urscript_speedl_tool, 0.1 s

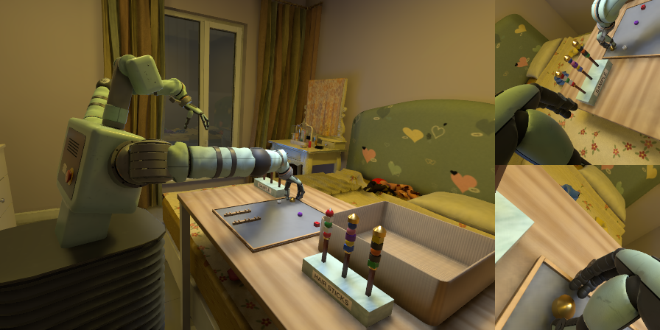R 220 400 1097, -1 100 0, 95 1 32, 36, tips 13 15 104, 18 64 105, 3 64 105. L -239 132 1265, 0 100 0, -100 0 -4, 81, tips 13 10 103, 18 -89 104, 3 -90 105. Base. Camera 1209, 1 23 97, 100 -5 0

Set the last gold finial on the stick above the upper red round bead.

speedl(in_tool([0.002, -0.003, 0.023, 0.00, 0.00, 0.00]), a=5) # right
rq_move(172) # right
set_thumb([0.000, 0.000, 0.000]) # right
set_index([0.000, 0.000, 0.000]) # right
set_middle([0.000, 0.000, 0.000]) # right
speedl(in_tool([0.000, 0.000, 0.000, 0.00, 0.00, 0.00]), a=5) # left
rq_move(0) # left
set_thumb([0.000, 0.000, 0.000]) # left
set_index([0.000, 0.000, 0.000]) # left
set_middle([0.000, 0.000, 0.000]) # left
set_base([0.000, 0.000, 0.00])
